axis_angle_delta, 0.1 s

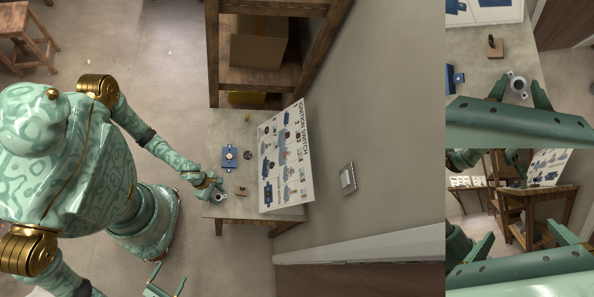R 336 -251 747, 32 94 -7, 94 -30 18, 110. L 474 67 858, 53 -14 -84, -26 -97 0, 48. Base. Camera 520 -196 1939, -5 41 -91, 99 17 2

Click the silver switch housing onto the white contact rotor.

right position: 0.0 0.0 0.0
left position: -0.1 0.0 -1.3; rotation: 0.66 0.40 -0.63 0.7
base: 0.0 0.0 0.0
